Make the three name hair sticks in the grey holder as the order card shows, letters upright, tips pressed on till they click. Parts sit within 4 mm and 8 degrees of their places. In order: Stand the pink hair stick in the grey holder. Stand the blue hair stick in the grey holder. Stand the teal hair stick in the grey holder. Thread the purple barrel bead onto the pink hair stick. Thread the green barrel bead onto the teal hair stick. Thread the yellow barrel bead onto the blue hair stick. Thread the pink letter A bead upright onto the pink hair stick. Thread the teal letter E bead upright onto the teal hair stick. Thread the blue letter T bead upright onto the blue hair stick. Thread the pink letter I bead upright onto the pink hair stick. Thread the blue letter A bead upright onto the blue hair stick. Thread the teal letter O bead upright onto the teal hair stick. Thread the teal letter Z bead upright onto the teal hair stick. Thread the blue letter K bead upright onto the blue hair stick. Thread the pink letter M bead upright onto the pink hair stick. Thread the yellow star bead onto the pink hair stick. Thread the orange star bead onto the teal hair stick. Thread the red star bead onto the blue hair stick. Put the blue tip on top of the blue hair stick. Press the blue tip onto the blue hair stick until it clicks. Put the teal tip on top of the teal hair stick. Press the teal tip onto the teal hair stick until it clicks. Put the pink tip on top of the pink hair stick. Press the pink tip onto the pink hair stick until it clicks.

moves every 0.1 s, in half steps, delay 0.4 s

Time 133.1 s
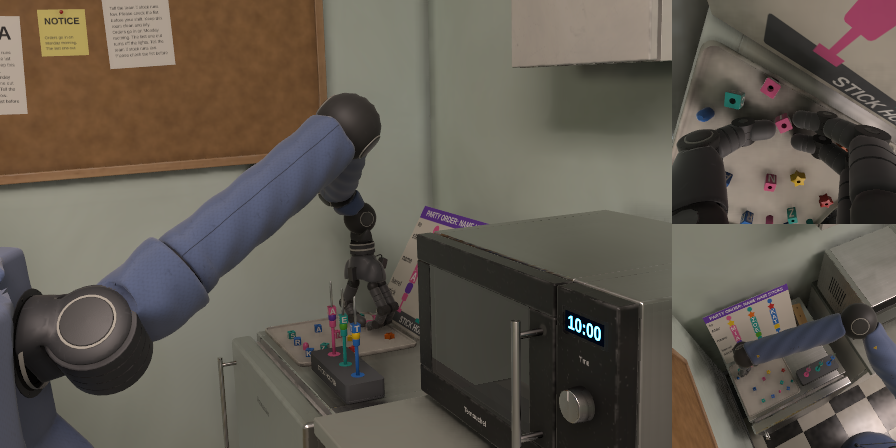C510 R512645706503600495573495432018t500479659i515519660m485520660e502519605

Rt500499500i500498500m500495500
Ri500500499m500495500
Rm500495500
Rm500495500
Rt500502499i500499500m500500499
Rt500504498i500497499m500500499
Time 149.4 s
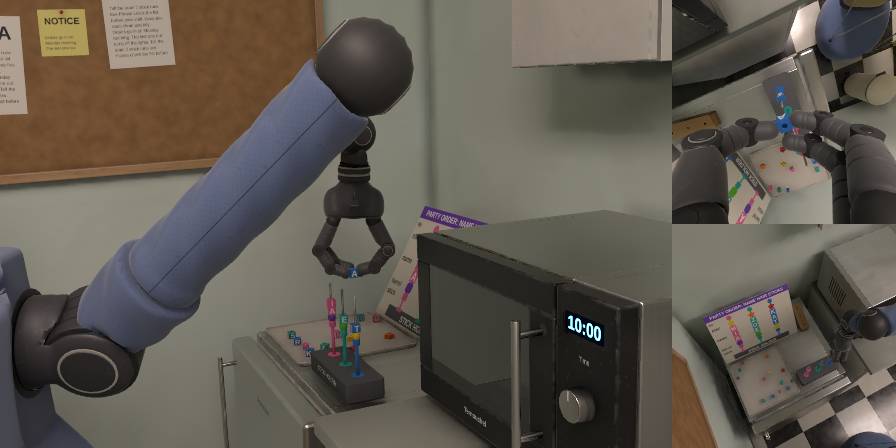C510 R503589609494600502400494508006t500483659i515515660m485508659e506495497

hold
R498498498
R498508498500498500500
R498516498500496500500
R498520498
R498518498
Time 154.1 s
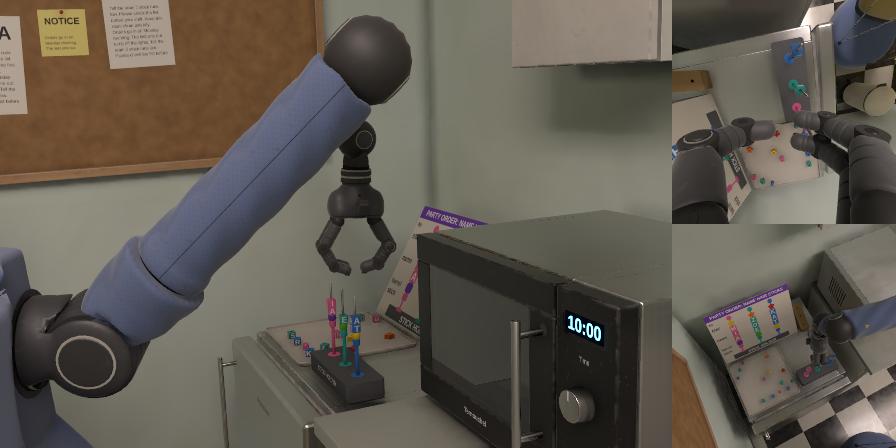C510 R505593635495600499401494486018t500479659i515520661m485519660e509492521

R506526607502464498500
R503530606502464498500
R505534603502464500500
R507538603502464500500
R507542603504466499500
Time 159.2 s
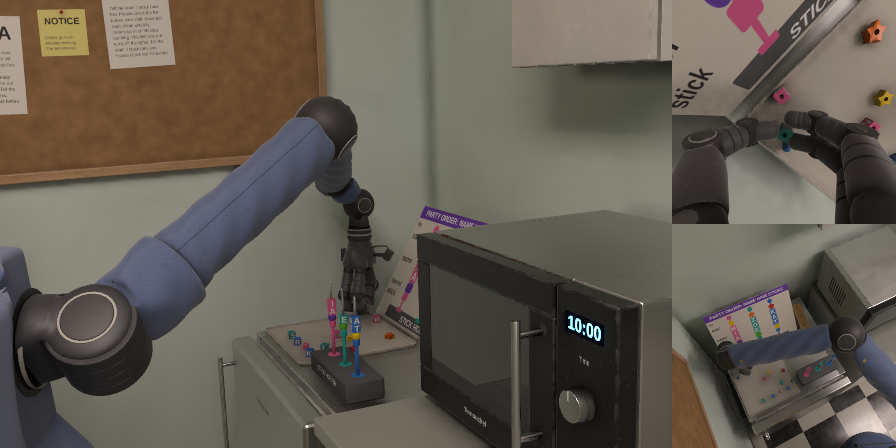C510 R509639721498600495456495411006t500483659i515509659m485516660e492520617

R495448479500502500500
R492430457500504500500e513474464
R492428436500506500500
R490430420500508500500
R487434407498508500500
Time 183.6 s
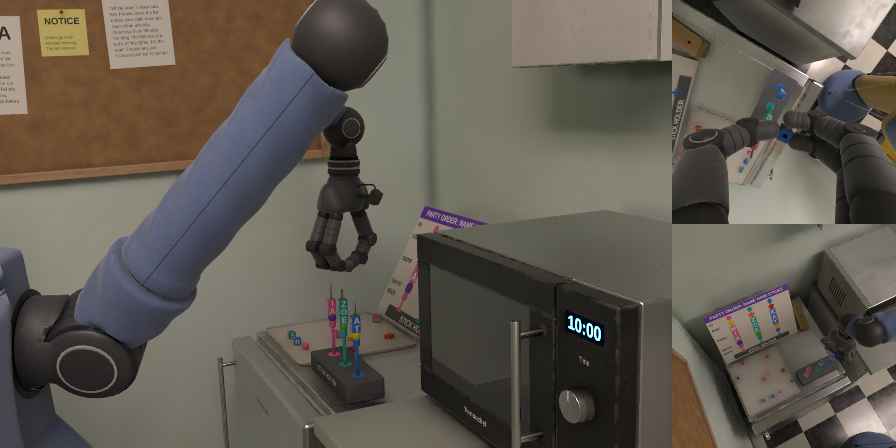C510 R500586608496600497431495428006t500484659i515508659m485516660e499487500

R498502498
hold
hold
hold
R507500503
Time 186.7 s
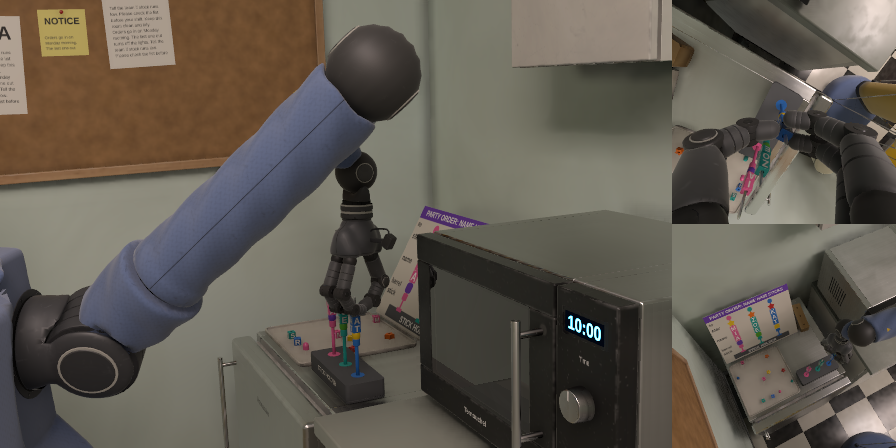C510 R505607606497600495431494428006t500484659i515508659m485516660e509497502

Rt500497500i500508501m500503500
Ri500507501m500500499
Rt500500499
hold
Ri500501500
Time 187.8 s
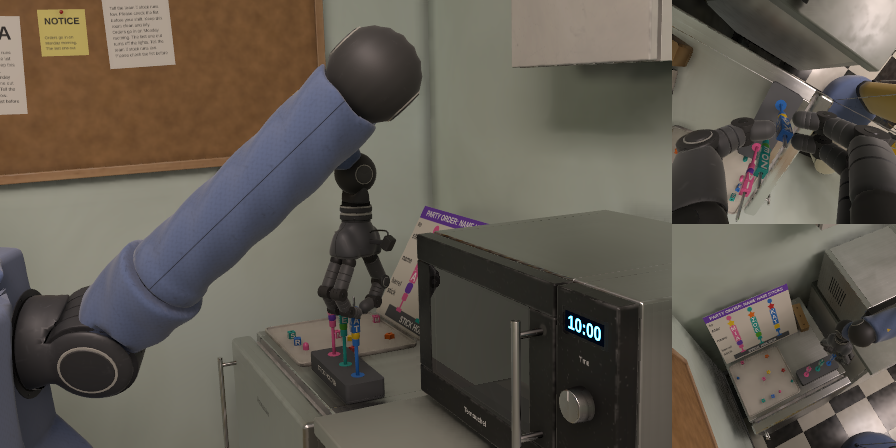C510 R505607606497600495431494428018t500479658i515519660m485520660e510497502

R509462586500528498500
R512482608502536498500
R512496618502542500500e512498608
R512504616502548500500
R511510614502552498500
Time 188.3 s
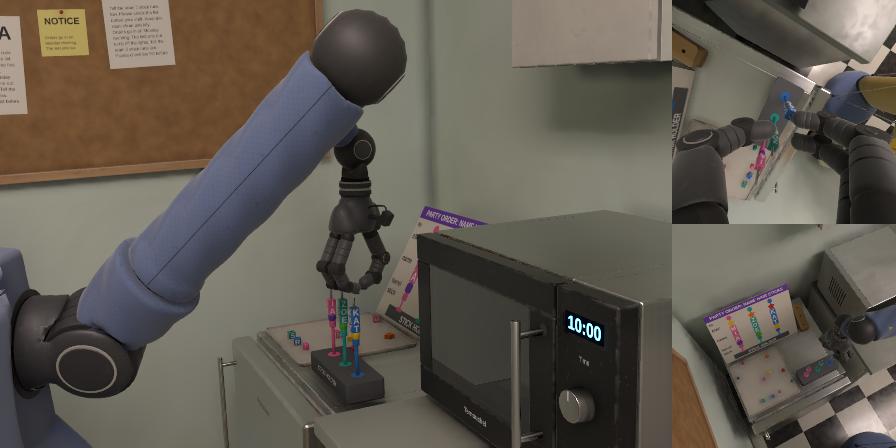C510 R505595612497600496426495433018t500479658i515519660m485520660e505491506

R511514614503552497500
R511520614506554499500
R511526612504556499500
R513532612504558499500
R511538612504558499500
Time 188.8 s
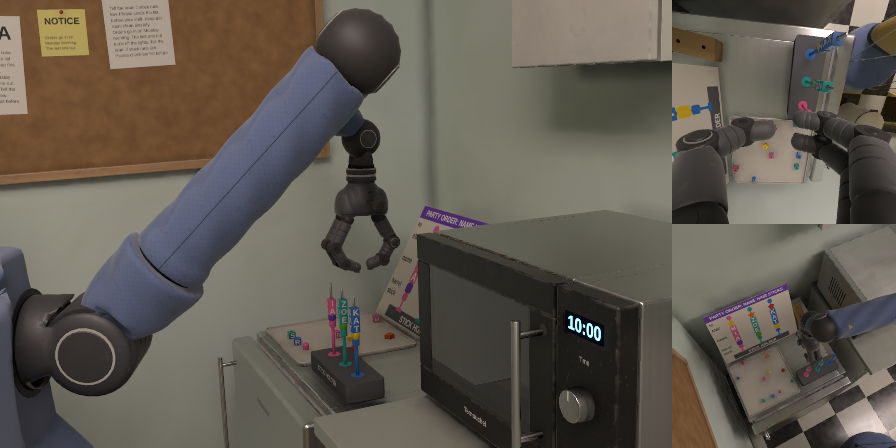C510 R508594643496600496406495467018t500479658i515519660m485520660e506489536

R512542608504556499500
R511546604504554499500
R511550602504554499500
R510556600504552499500
R511562596504548499500
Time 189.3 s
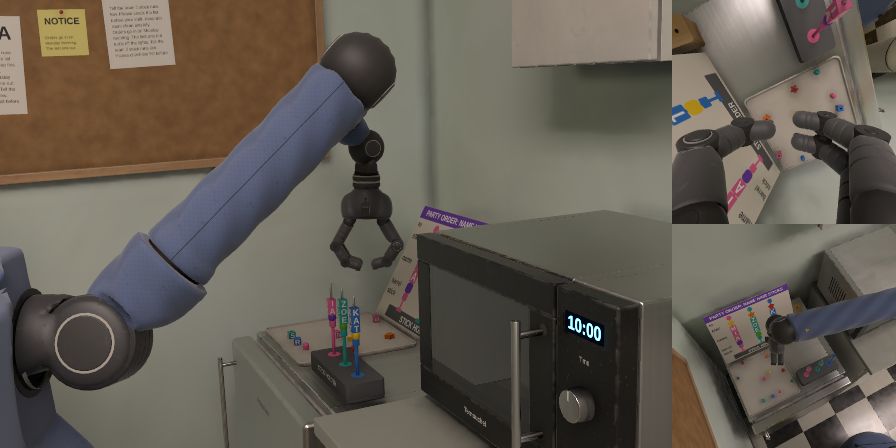C510 R512602675496600499402496518018t500479658i515519660m485520660e506496565

R510568588504542501500
R508566572504536501500
R506562554504528499500
R503554532504520499500
R502546516504512499500
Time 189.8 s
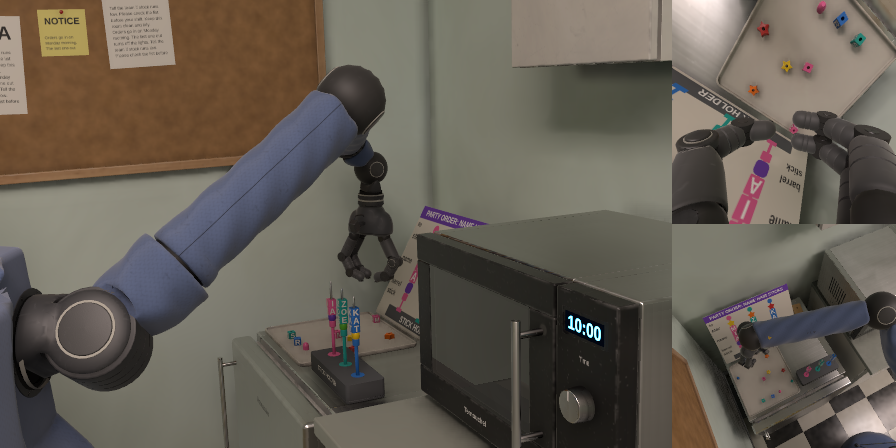C510 R515616703496600501422496562018t500479658i515519660m485520660e503508592

R501530504504506499500
R498516498
R498504498
R498500498
hold
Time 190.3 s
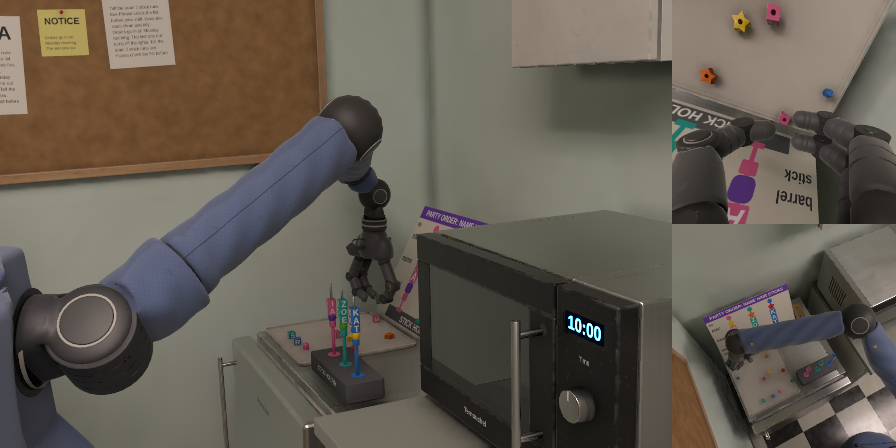C510 R516633716496600502438495579018t500479658i515519660m485520660e503520605

R499498496
hold
hold
R496508499
R491520498500502500500
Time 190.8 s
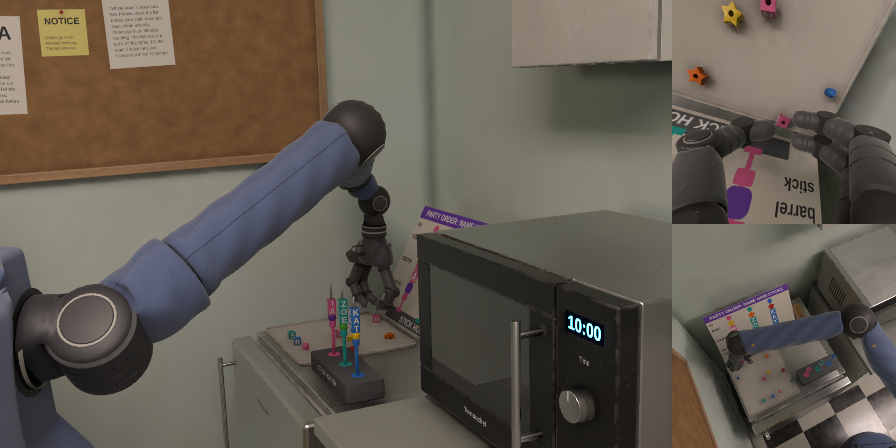C510 R516636717496600504439495579018t500479658i515519660m485520660e504522605

R493526497
R495526497
R498522498
R498516498
R498506498
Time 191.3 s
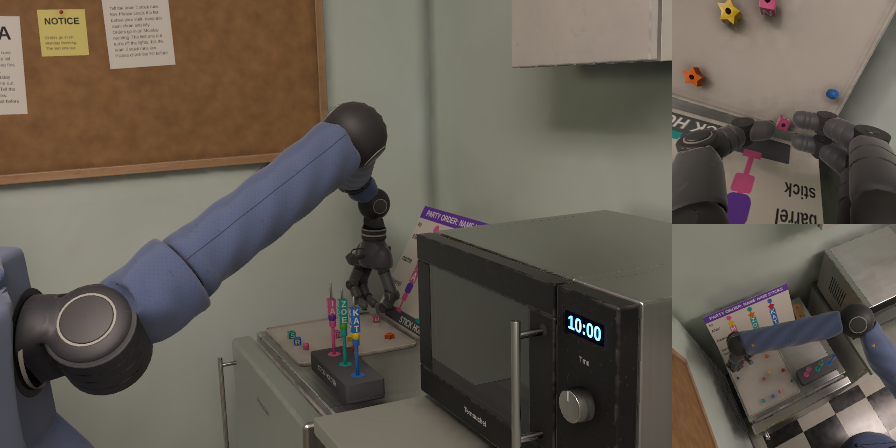C510 R516638717496600504439495579018t500479658i515519660m485520660e505523605

hold
hold
Rt500505500i500495500m500495500
hold
Ri500495500m500495500
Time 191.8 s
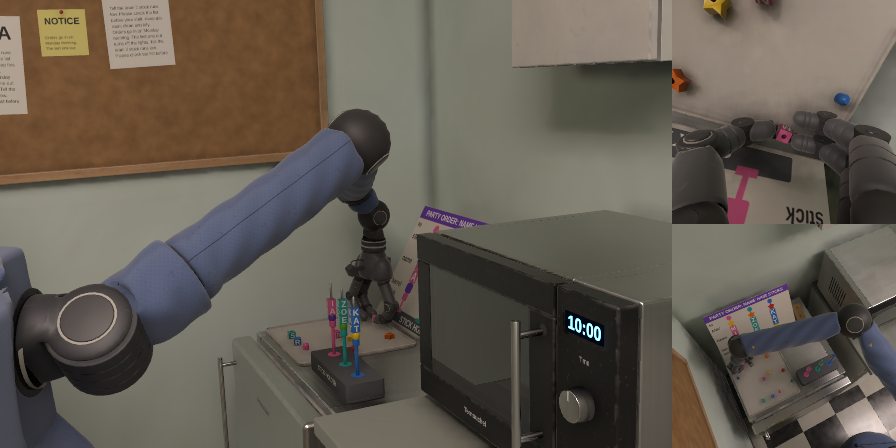C510 R515645717496600503440495579018t500479658i515519660m485520660e506526606

Rt500503500i500495500m500495500
Rt500498500i500495500m500501500
Ri500495500m500501500
Ri500495500
Rt500503499i500500499m500497499
hold
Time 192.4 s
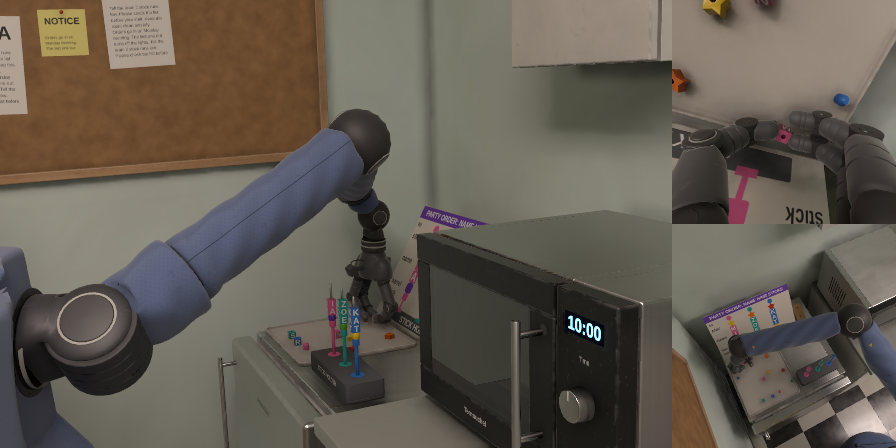C510 R515644717496600504439495579009t500483659i515513660m485516660e506526606

hold
R498494498m500497499
R498492498
R500488498
R500484498
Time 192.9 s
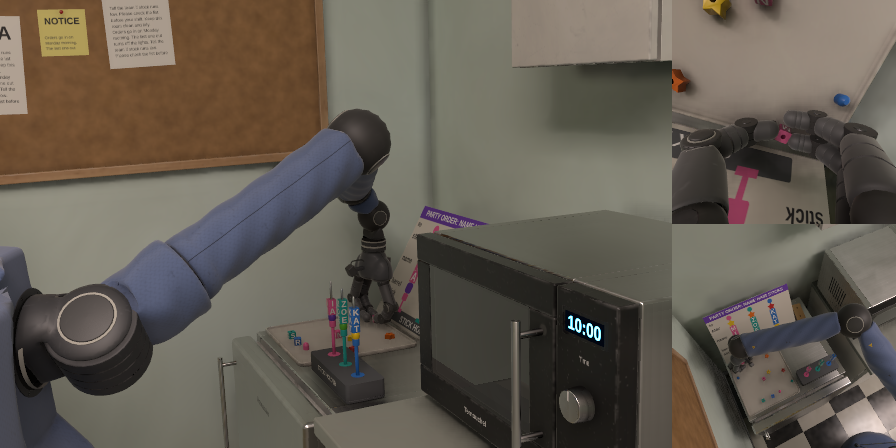C510 R515644717496600504440495579007t500483658i515509659m485516660e506526606

R498480498
R498478498
R498476498
R498476498
R498482498
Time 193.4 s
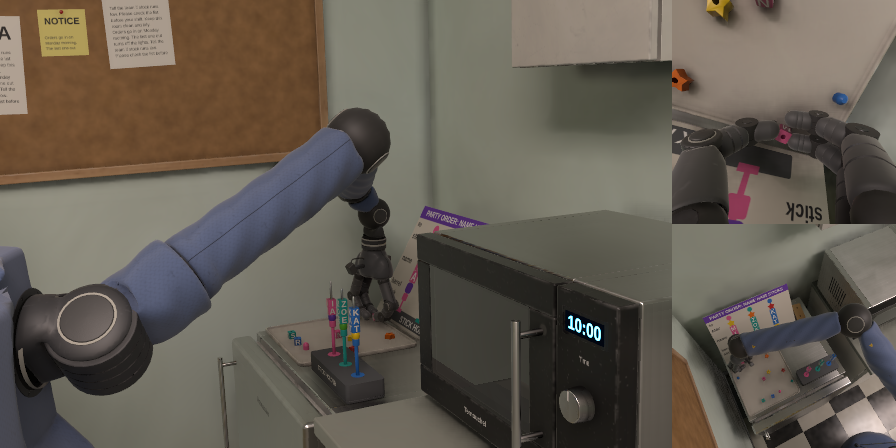C510 R516643717496600504440495579007t500483658i515510659m485515660e506525605

hold
hold
hold
R496472491500492500500
R494444483500484498500
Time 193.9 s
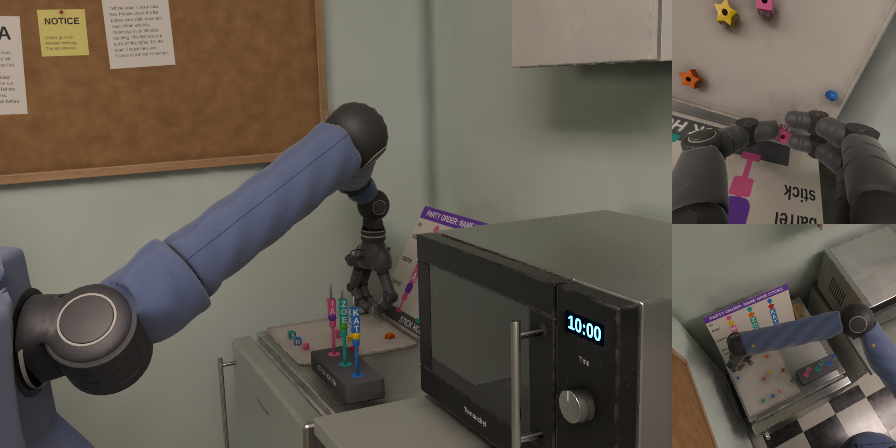C510 R515638717496600504439494579007t500483658i515510659m485515660e505523605

R488424466500474498500
R482420447500466498500
R478420429500456498500
R475424415498448498500
R473428408498442498500
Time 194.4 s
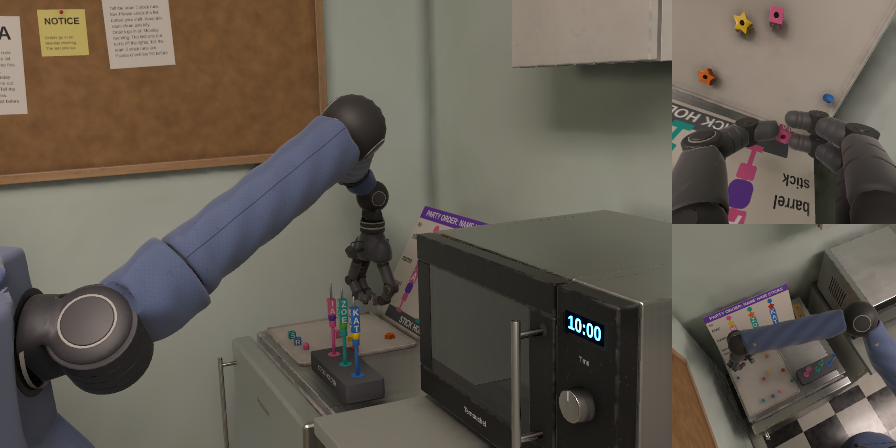C510 R515631714496600503433495574007t500483658i515510659m485515660e504519603

R471432406498438498500
R470434404496436501500t500502499i500499500
R470438402496436501500
R469440400496436501500
R469440398496436499500t500503499m500497499
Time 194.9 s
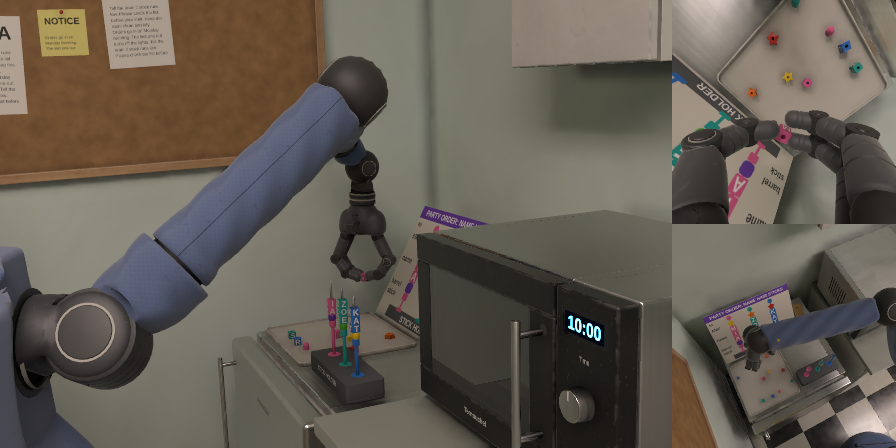C510 R509611694497600502407496537007t500483658i515510659m485515660e504503583

R469442398496436501500
R469444398496440501500
R469448400496444501500
R470450402496450501500e479472423
R472458410496458501500
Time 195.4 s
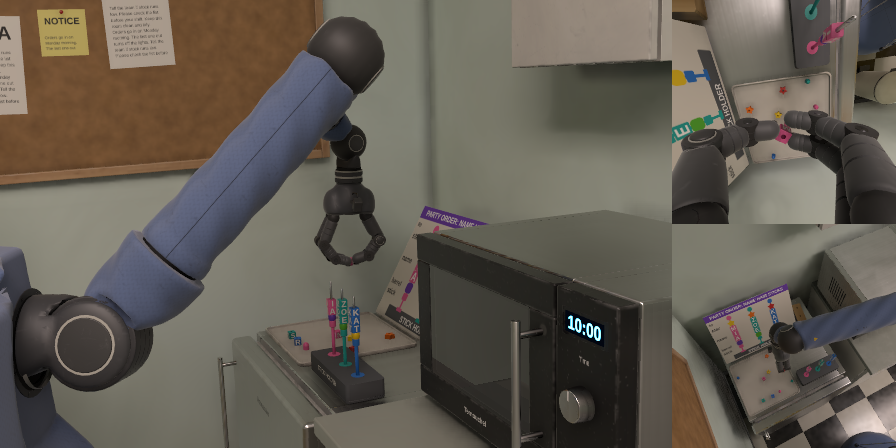C510 R502596667497600500403497478006t500483658i515509659m485515660e502490559

R476470421496468501500
R481492445496478501500
R488510466497488503500
R494516483497494503500t500502499
R497510495498498500500
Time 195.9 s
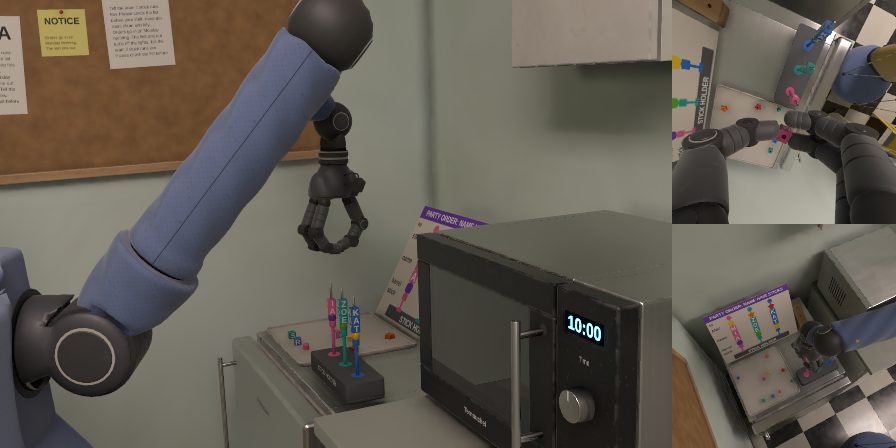C510 R495584644497600498421496439006t500484658i515509659m485516661e497481534

R496504499
R495502497
hold
hold
hold
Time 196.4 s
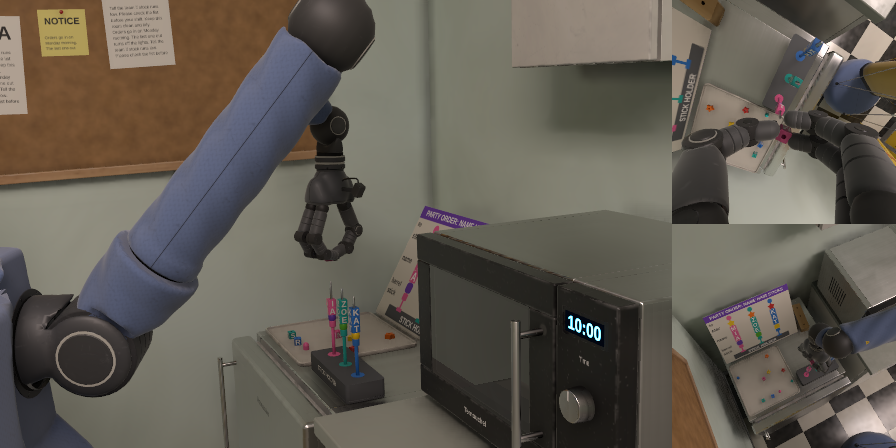C510 R493586636497600495428494431006t500484658i515509659m485516661e497481528

R498508502
R501518504500498500500
R500524502
R500524500
R498524498
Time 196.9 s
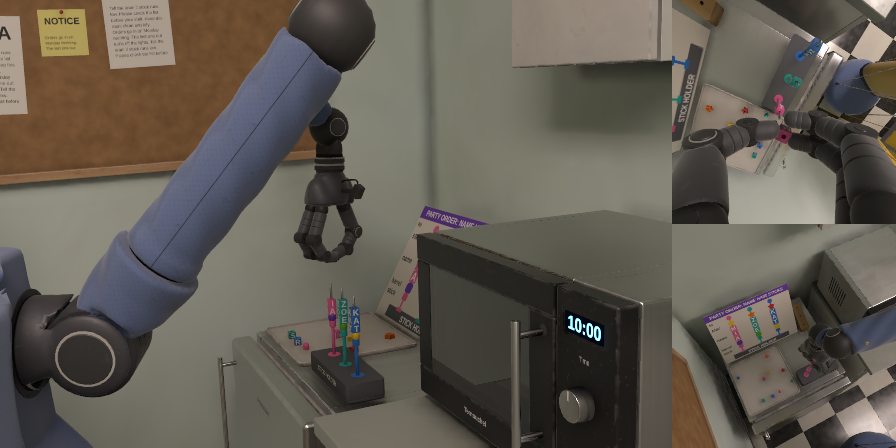C510 R493587635497600495428494431006t500484658i515509659m485516661e497481528

R497522497
R497522497
R498520498
R498510498
hold
